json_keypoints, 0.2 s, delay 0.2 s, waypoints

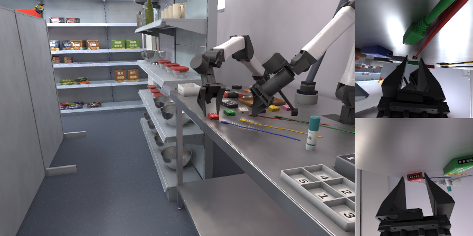R 524 92 13, 10 71 -70, -99 14 1, 50. L 353 139 13, 54 -47 -69, 65 76 0, 31. Camera 890 1012 304, -23 -93 -30, -97 24 -1
{"right": {"points": [512.3, 7.4, 97.5, 558.4, 87.1, 13.1, 489.5, 97.0, 13.5]}, "left": {"points": [287.8, 195.4, 96.4, 369.7, 158.1, 13.1, 336.6, 119.8, 13.0]}}

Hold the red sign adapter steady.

{"right": {"points": [514.6, 7.0, 96.9, 548.0, 89.1, 13.0, 503.5, 95.2, 13.2]}, "left": {"points": [288.5, 195.5, 96.8, 360.0, 146.9, 13.1, 346.6, 131.5, 13.1]}}
